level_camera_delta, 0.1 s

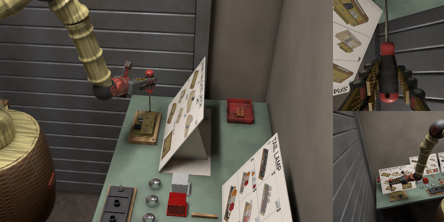R -76 874 1381, 50 38 78, -84 0 54, 32. Base. Camera 1078, 0 59 80, 100 0 0

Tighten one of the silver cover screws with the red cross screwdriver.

R498504499499506501468 B500500500
